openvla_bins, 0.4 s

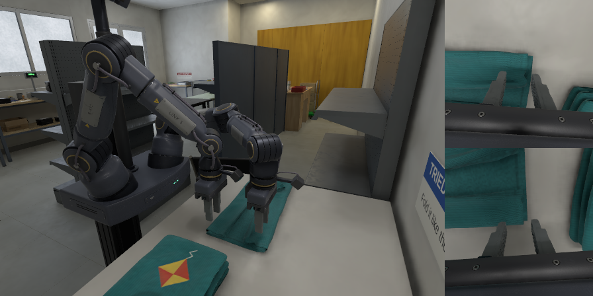R -28 196 723, 3 94 33, -46 31 -83, 36. L 110 210 664, 3 94 34, -46 31 -83, 36. Base. Camera 1302, -3 -94 -33

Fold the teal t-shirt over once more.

128 128 128 128 128 128 83 125 132 123 128 128 128 84 128 128 128
